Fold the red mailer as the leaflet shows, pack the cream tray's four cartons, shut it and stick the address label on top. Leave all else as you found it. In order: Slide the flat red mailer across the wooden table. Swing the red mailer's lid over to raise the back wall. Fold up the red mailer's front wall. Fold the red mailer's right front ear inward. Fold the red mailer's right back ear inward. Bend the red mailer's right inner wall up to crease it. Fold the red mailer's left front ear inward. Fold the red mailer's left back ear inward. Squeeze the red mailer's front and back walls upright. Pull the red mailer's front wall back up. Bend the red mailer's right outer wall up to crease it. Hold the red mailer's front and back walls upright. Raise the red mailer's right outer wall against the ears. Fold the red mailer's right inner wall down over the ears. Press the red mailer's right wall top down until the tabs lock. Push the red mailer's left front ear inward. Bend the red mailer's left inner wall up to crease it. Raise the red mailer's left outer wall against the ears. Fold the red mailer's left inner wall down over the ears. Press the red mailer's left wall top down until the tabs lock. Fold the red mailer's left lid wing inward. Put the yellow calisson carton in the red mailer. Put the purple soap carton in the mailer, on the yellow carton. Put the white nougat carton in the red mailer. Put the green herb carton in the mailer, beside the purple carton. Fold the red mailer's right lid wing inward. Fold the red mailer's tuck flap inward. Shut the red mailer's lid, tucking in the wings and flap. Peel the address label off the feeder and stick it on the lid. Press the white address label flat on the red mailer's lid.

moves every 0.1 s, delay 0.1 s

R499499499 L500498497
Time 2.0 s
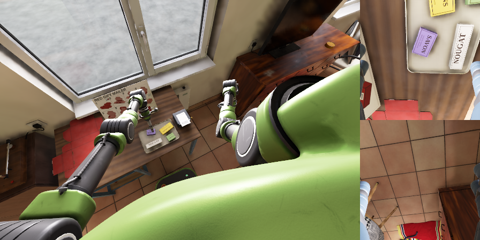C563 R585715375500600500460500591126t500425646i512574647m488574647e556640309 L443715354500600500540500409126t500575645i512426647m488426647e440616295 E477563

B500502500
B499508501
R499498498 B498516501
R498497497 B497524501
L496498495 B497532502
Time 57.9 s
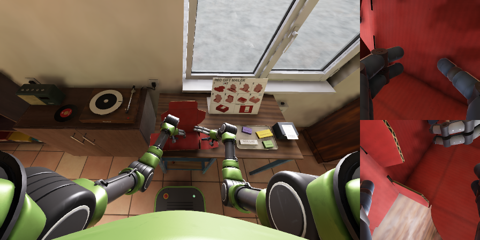C557 R535714355422553532451415520126t500430648i512574647m488574647e557652258 L500721354550586507414550489044t500531646i512471647m488471647e456648274 E500558

Rt500475486 L496476497500499499500t500525500i500474500m500474500
Rt500474486 L487466488500497497500t500527499i500472499m500472499
Rt500474485 L476460477499493493500t500528499i500474499m500474499
Rt500473485 L465456466499490489500i500479499m500479499
Rt500473484 L457456459498487484500t500512500i500486500m500486500
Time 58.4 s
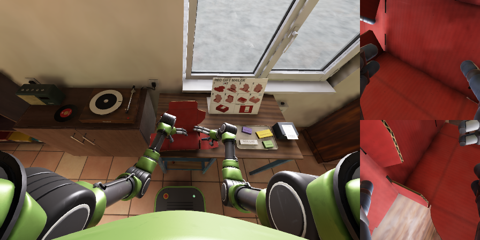C557 R535713355422553532451415520126t500429647i512574647m488574647e557652258 L492707347555583511419556483124t500572645i512430647m488430647e451651264 E500558

Rt500472484 L452459454498485479500t500505500i500493500m500493500
Rt500472483 L450467451498486472500
Rt500472483 L452479446501490466500t500501500
Rt500472482 L458494448507494463500
Rt500471482 L469510457513497466500
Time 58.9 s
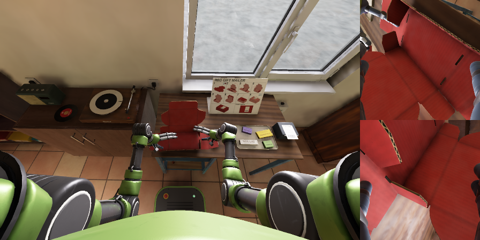C557 R535713356421553533451415520126t500427646i512574647m488574647e558652258 L475697327581555521451583474126t500575646i512426647m488426647e445652237 E500558

L479521470517498472500
L487527483516498480500
L492524492513497487500
Rt500471482 L496517498
hold
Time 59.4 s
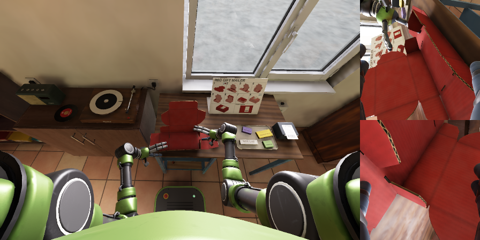C557 R535713356421552533451415520126t500426646i512574647m488574647e557652258 L470704321590530531472595489126t500575646i512426647m488426647e451651227 E500558

hold
L501502501500500500500
Rt500472482
hold
hold
Rt500472482
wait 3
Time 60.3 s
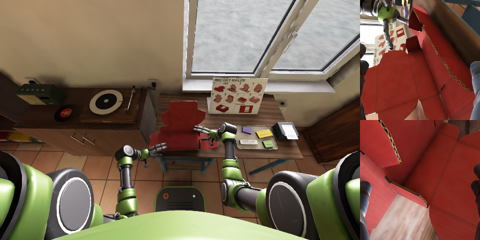C557 R535713356421552533451415520126t500427646i512574647m488574647e557652258 L470705321590529531473596490126t500575646i512426647m488426647e451651226 E500558

L502502505
Rt500471482 L504506511
L504507520
L502503531
Rt500470481 L503497539
L508494543
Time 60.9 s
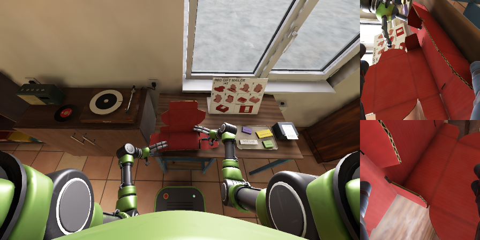C557 R535713356421552533451415519126t500427646i512574647m488574647e557652258 L471706327591529531473596490126t500575646i512426647m488426647e449652233 E500558

L517496542
L526501538
L534506531
R500513498t500471482 L540511521
L541513511
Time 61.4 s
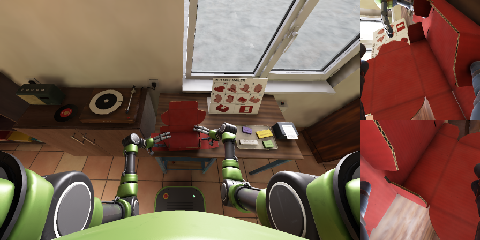C557 R535713356421553533451415520126t500427646i512574647m488574647e558652258 L480706342590529531473596490126t500575645i512426647m488426647e445653243 E500558

L538512500
L532510494
L525508489
L519506489
Lt500499500
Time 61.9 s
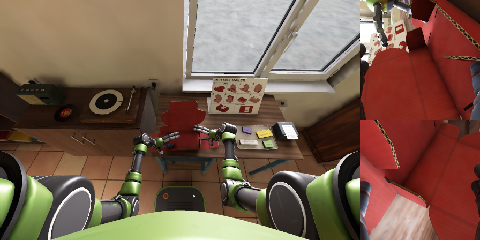C557 R535713356421552533451415520126t500426646i512574647m488574647e558652258 L491709340590529531472596490126t500575645i512426647m488426647e445653242 E500558

L506503497
hold
hold
hold
hold
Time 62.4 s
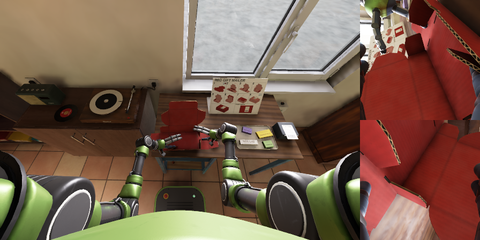C557 R535713356421552533452415520126t500426646i512574647m488574647e557652258 L493710339590529531473596490126t500575646i512426647m488426647e445653241 E500558

Lt500501500
L502501502
L502502503
L502502504
hold
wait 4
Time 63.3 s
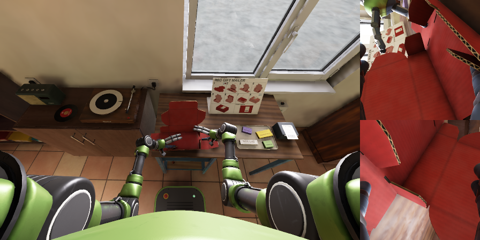C557 R535713356421552533451415520126t500426646i512574647m488574647e557652258 L493710339590529531473596490126t500575646i512426647m488426647e445653241 E500558

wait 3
L500501502
L495502507501500500500
L489502513504501501500
Rt500471481 L479501517509504503500
L471499517514509506500
L465496512520515508500
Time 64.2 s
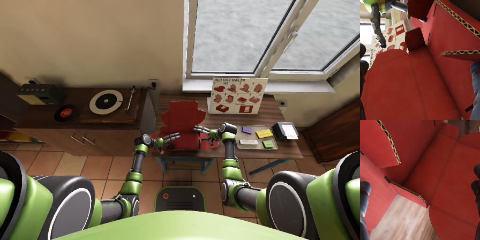C557 R535713356421552533452415520126t500427645i512574647m488574647e557652258 L486710343591529529469595502126t500575646i512426647m488426647e445653244 E500558

L461494507524520510500
Rt500471483 L458495505526523510500
Rt500472483 L455497505526524509500
Rt500472484 L454501508525525508500
L456503512524524507500
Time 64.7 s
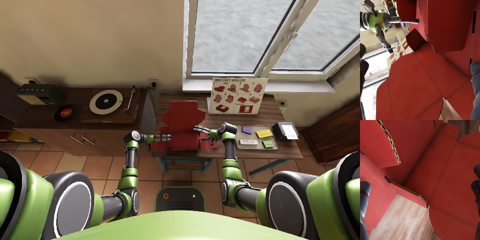C557 R535713356421552533452415520126t500427646i512574647m488574647e557652258 L471709345594532513465585539126t500575646i512426647m488426647e444653250 E500558

Rt500473484 L464507520520521505500
L473509528516517504500
Rt500472483 L481511535513514502500
Rt500472482 L486511538511512502500
L490512540510510502500
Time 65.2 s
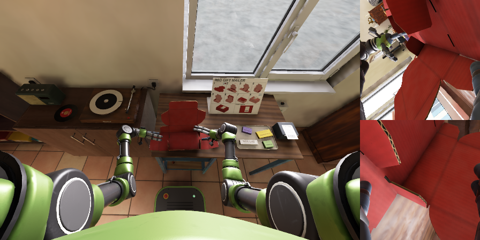C557 R535713355421553533451415520126t500427647i512574647m488574647e558652258 L459712356594535497475571566126t500575646i512426647m488426647e438650267 E500558

Rt500471482 L496511539508509502500
L511509531506506501500
Rt500470481 L525505519
L530499499
L528492483
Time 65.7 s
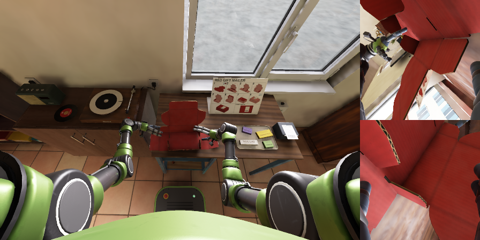C557 R535713355422553532451415520126t500426646i512574647m488574647e558652258 L465714363593536493479566572126t500575646i512426647m488426647e436645280 E500558

Rt500471481 L522488468
L520486461
Rt500472482 L524490460
L531496463
L539504471
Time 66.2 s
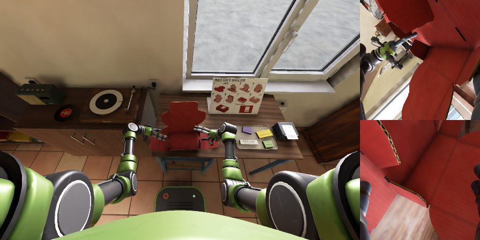C557 R535713356421553533451415520126t500427646i512574647m488574647e558652258 L474710349593537494478566572126t500576645i512426647m488426647e442651262 E500558

L544510481t500498501
L544512493
L539513504
L532511512t500498501
L524510515
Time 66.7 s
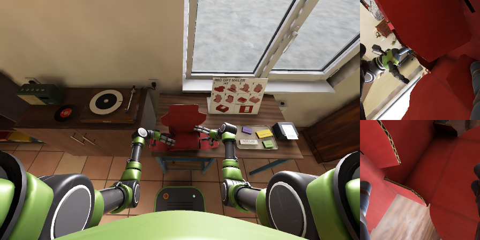C557 R535713356421552533451415520126t500427646i512574647m488574647e557652258 L487714347593537494479566572126t500575646i512426647m488426647e444652258 E500558

L516506513
L509504508
L504502504
Lt500500499
Lt500501499
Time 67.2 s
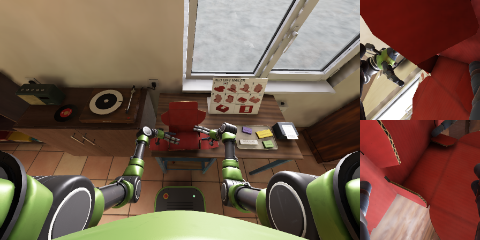C557 R535713356421553533451415520126t500427646i512574647m488574647e557652258 L491715350593536494479566572126t500574646i512426647m488426647e445651261 E500558

hold
hold
Lt500502499
hold
L500501500
L496501495498499500500
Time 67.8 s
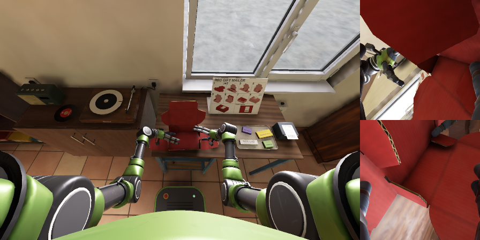C557 R535713356421552533451415520126t500427646i512574647m488574647e557652258 L491715350593536494479566572126t500575645i512426647m488426647e445651261 E500558

Rt500471481 L490501488496496500500t500502500
L480498482491492498500
L472493479487487497500t500501500
Rt500470482 L464485482482482495500
L459480487482480496500t500499500
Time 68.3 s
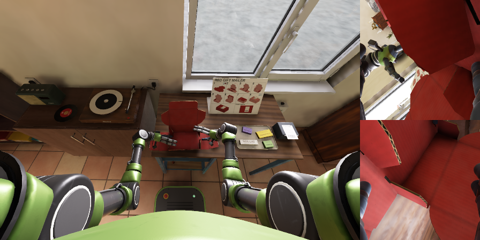C557 R535713356421552533451415520126t500426646i512574647m488574647e557652258 L481713343594533502472576558126t500576645i512426647m488426647e444652252 E500558

L454482488491486499500
L452488487504495503500
L457494487512502506500
Rt500471481 L465498489514505506500
L478500493510504504500
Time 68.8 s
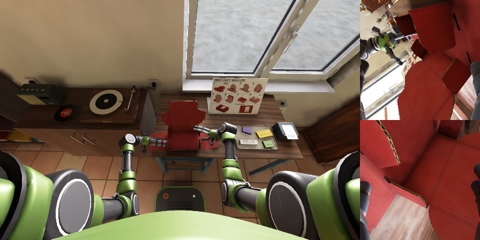C557 R535713356421552533451415520126t500426646i512574647m488574647e558652258 L466708338593536510466573559126t500575645i512426647m488426647e445653244 E500558

Rt500470481
hold
Rt500470480
Rt500470480 L501501502500500501500
hold
hold
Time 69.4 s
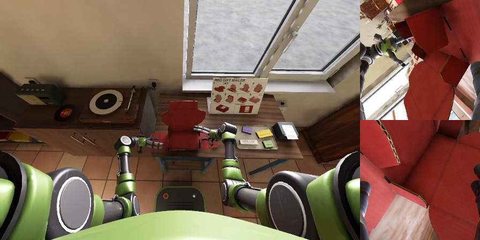C557 R535713356421552533451415520126t500426646i512574647m488574647e558652258 L463708337592537510466570563126t500575645i512426647m488426647e446653243 E500558

L501500501496499499500
Rt500470481 L501499502491497498500
L501498503484494496500
L501497504478492495500
Rt500471481 L500496505471488494500
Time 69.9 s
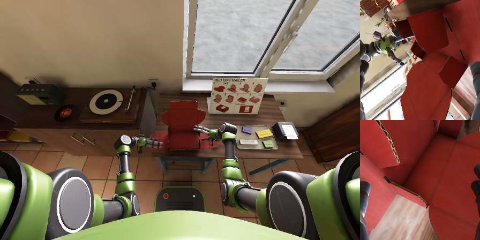C557 R535713356421552533452415520126t500426646i512574647m488574647e558652258 L463708338593535510465576555126t500575645i512426647m488426647e445653245 E500558

L498496507465485493500
L497497509461481494500
Rt500470481 L495499511459479495500
L494502513458477497500
L494504514458476498500
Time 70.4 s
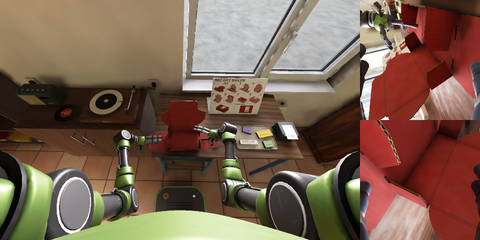C557 R535713356421552533451415520126t500426646i512574647m488574647e558652258 L461706340593532515466594505126t500575645i512426647m488426647e442652253 E500558

L495506515458476500500
Rt500470480 L496509515458476501500
L499511516458476502500
L502514515458476503500
L506517514458477504500
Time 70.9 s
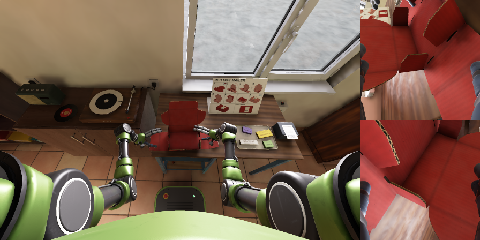C557 R535713356421552533451415520126t500426646i512574647m488574647e558652258 L459709345587543524476580445126t500575645i512426647m488426647e440651264 E500558

L509520512457478505500
L513522510457479505500
L515523508458481506500
L516521505462484506500
L515519502467487506500
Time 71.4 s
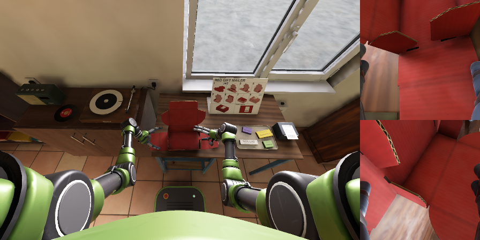C557 R535713356421553533451415520126t500426646i512574647m488574647e558652258 L463718349577562517497531405126t500575645i512426647m488426647e438646279 E500558

L512515501474490504500
L510511500480492503500
L506507501488495502500
hold
hold
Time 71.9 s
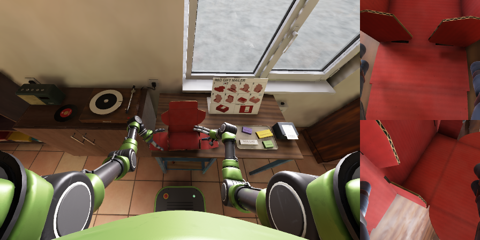C557 R535713355421553533451415520126t500426646i512574647m488574647e558652258 L466723349573568508506506400126t500575645i512426647m488426647e438642289 E500558

hold
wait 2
Lt500504498i500495498m500495498
Lt500514492i500486492m500486492
Lt500522486i500477486m500477486
Lt500523484i500476484m500476484
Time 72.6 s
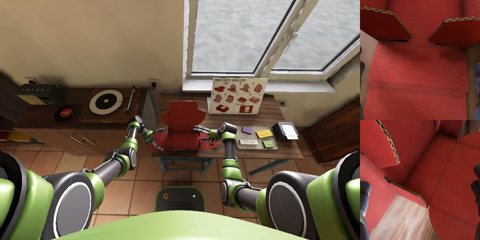C557 R535713356421553533451415520126t500426646i512574647m488574647e558652258 L466723349573568508506505400126t500587639i512415641m488415641e438641289 E500558

Lt500516488
Li500491493m500491493
hold
hold
L508505502499500500500t500501499
L515509503498501500500
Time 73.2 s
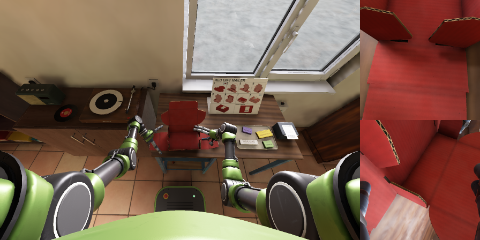C557 R535713356421553533451415520126t500426646i512574647m488574647e558652258 L467723349573568508506505400126t500603627i512398629m488398629e438641289 E500558

L523513504497501500500
L526515504497501500500
L527514504497501501500
L526512503
L524508502
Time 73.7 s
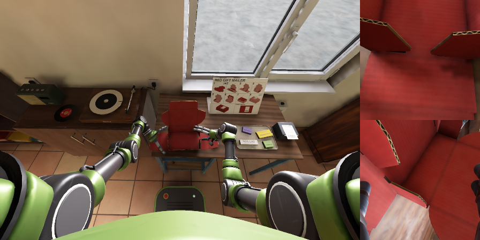C557 R535713355421553533451415520126t500426646i512574647m488574647e558652258 L475728350573568505505501400126t500603627i512398629m488398629e440635299 E500558

L521504501499500500500
L515502501
hold
hold
hold
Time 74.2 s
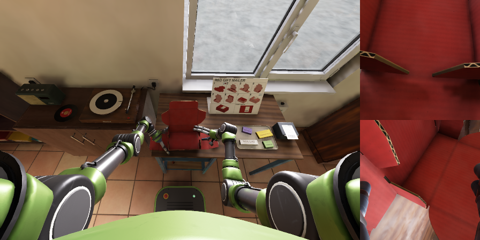C557 R535713355421553533451415520126t500426646i512574647m488574647e558652258 L481729351573568505506501400126t500603627i512396627m488398629e442633303 E500558

hold
L502500499500502501500t500495504i500507505m500505503
L502500499500503501500t500487509i500515510m500513508
L502499498t500487509
L502499499t500493505i500498499m500512508
Lt500505497m500510507
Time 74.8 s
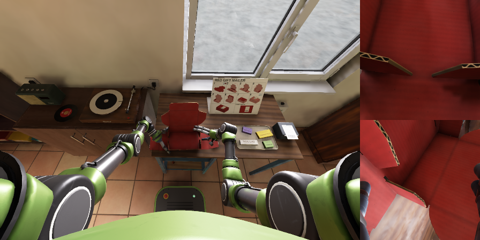C557 R535713355422553533451415520126t500426646i512574647m488574647e558652258 L480729350573568504505501400126t500594633i512404633m488409636e443634302 E500558

L503499500m500506504
L502498501t500503497i500500499
L501498500t500495503i500505503m500503501
hold
L501499499t500495503i500503502m500503501
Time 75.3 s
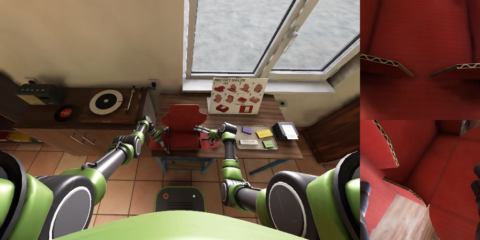C557 R535713355421553533451415520126t500426646i512574647m488574647e558652258 L480728350573568503504501400126t500596632i512401631m488417641e443635300 E500558

L501499500t500496503i500502502m500504502
L501499500t500495503i500503503m500506503
Lt500495503i500504503m500507504
L501499500501500500500t500494503i500507504m500509504
Lt500494503m500509504
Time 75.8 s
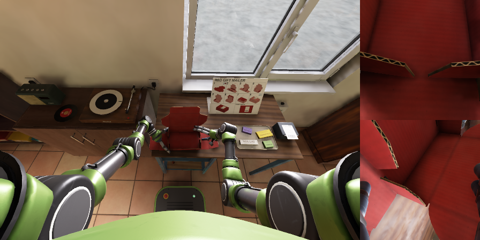C557 R535713355421553533451415520126t500426646i512574647m488574647e558652258 L480727350573569503503501400126t500591635i512404633m488418642e443636299 E500558

L502500500i500505503m500511505
Lt500494503m500512505
Lt500494504m500513506
Lt500493504i500502501m500514506
Lt500492505i500504502m500516506
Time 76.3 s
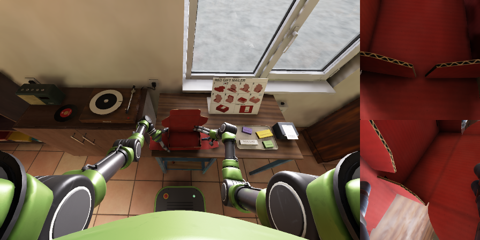C557 R535713355421553533451415520126t500426646i512574647m488574647e558652258 L480727350573568504503501400126t500588637i512409636m488419643e443636298 E500558

Lt500491505i500505502m500518506
Lt500490505i500504502m500519507
Li500507504
Lt500492504
Li500506503m500519507
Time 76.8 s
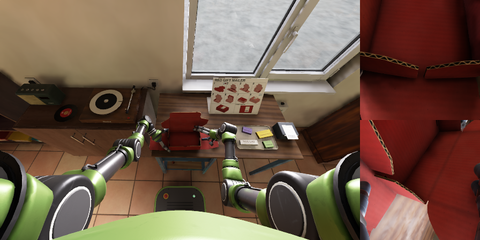C557 R535713355422553533451415520126t500426646i512574647m488574647e558652258 L480727350573568503503501400126t500585638i512416639m488421644e443636298 E500558

Li500503502m500520507
Li500503501
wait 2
R500506498
R501497498
R504488497
R511481496502500504500 Li500503501
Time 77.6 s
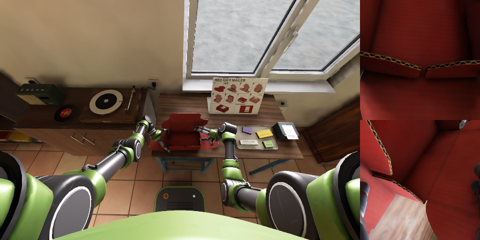C557 R535712355421552532452414520126t500420643i512574647m488574647e558652256 L480727349573568504504501400126t500586638i512418640m488422644e443637296 E500558

R525476495502500505500t500481486
R538473496503500506500t500493494
R551473497504499508500t500515511
R560478497505499511500t500524516
R567486497506498513500t500523515
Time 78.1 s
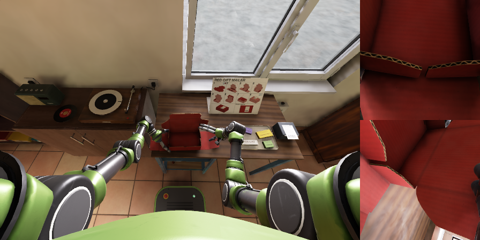C557 R546703353417545534458411517126t500405634i512574647m488574647e559652256 L480727349573568504503502400126t500587637i512419640m488423645e442637295 E500558

R569494496506498515500t500515508
R563503496506498515500t500507504 Lt500493504i500501501
R552511495506498514500
R533518496504498510500
R517521497503499506500t500501500
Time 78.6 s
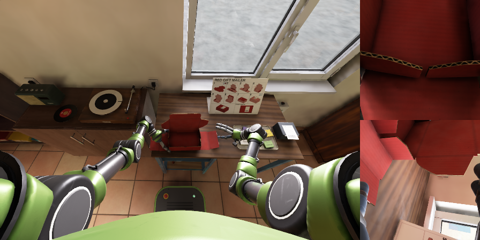C557 R570702352409525534476403509126t500424645i512574647m488574647e570649266 L480727349573568504503502400126t500588637i512419641m488424645e442637295 E500558

R506517498501500503500 Lt500491505i500502501m500516505
hold
hold
hold
hold
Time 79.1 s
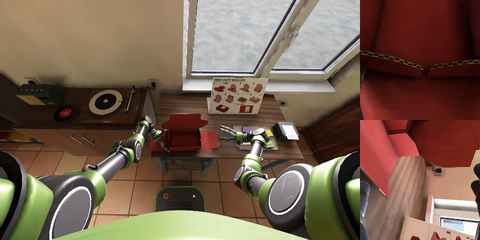C557 R573707352408521534480402507126t500425645i512574647m488574647e573648268 L480727349573568503503502400126t500588637i512420641m488424645e442637295 E500558

hold
hold
Lt500490505i500502501
R500499498
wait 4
R497506499501499500500
R493512499 Li500503502
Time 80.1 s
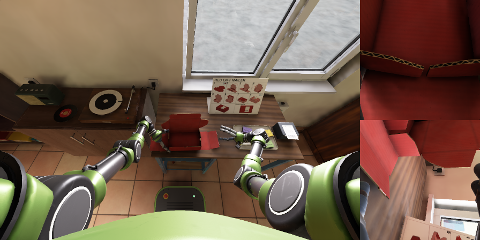C557 R573707352408521534480402507126t500425645i512574647m488574647e573648268 L480727349573568503503502400126t500588637i512421641m488424645e442637295 E500558

R484513499
R474510498500499500500
R467505498
R464502497
R463499497500500501500
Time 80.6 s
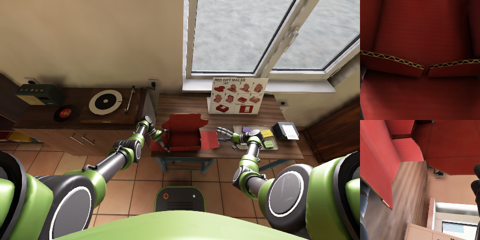C557 R565711351408521533480402507126t500425645i512574647m488574647e569649266 L480727349573568503503502400126t500588637i512421642m488424645e442637295 E500558

R464496497501501502500
R469489496502503505500
R474483495503506508500
R477479495504508510500 Li500505502
R477480494505509512500t500501501
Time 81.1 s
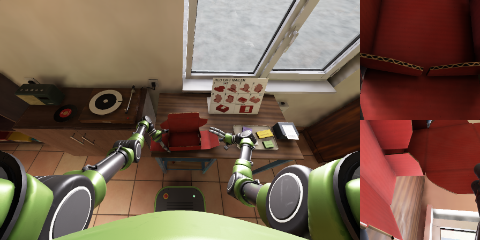C557 R553708351408516537485401506126t500424645i512574647m488574647e563651258 L480727349573568503503501400126t500587637i512421642m488425646e442637295 E500558

R475484493507510513500 Lt500488506i500505502m500516504
R475489492507510514500t500501501 Lt500484507i500505503m500510500
R477494492507510514500t500502501 Lt500483507i500508505m500512499
R480497493506509512500 Lt500498502i500501502m500489497
R487499495505507509500t500503501 Lt500513495i500491497m500479494
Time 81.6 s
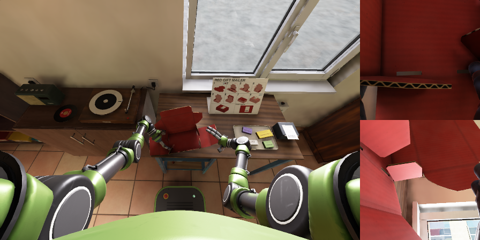C557 R544702349412498548502400499126t500423645i512574647m488574647e558653249 L480727349573568504503502400117t500569647i512428646m488442648e442637295 E500558

Lt500517493i500488495m500476493
Rt500505502 Lt500514494i500489495m500487495
Lt500508496i500493496m500496498
hold
R500499499500500500500 L500499499500500500500t500500499i500498499
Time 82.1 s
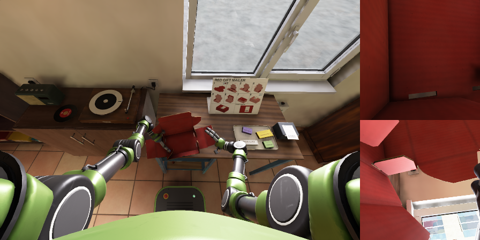C557 R542702348415491552507400495126t500425646i512574647m488574647e557653247 L480727349573568503503501400126t500588639i512415641m488419642e442637296 E500558

Lt500499500i500500501
Lt500497501i500501501
Lt500497502i500503501
Lt500496502i500503501
Lt500496502i500503501
